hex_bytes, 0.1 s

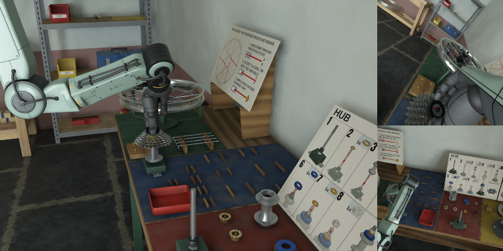R -114 439 1063, 0 100 1, -12 -1 99, 36, tips 19 28 149, 31 83 150, 8 83 150, -14 48 79. Base. Camera 586, 0 38 92, 100 1 0

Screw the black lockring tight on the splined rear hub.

8027F97FF81480F878D2280480C7F77F48187F48017D97F5800800800800800800
